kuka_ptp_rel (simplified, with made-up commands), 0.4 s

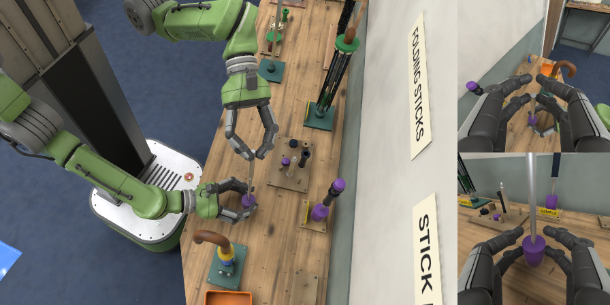R joints -4 -15 17 61 110 -37 -14, 519 -37 48, 76 57 -31, 60 -80 0, 29, tips 18 -23 147, 18 22 147, -18 23 147, -18 -23 146. L joints -13 -23 47 94 59 -84 77, 522 -42 310, 52 -67 -53, -79 -61 0, 4, tips 18 10 147, 18 -10 147, -18 -11 147, -18 11 147. Torso joints 783. Base. Camera 633 -322 832, -26 43 -87, 88 48 -2

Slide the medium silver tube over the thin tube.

R: GRIP(29.4)
L: PTP_REL {A1 0.13, A2 -0.12, A3 -0.93, A4 -0.28, A5 -0.11, A6 1.29, A7 -1.39}
L: SET_middle({middle_x 0.0, middle_y 1.1, middle_z -0.1})
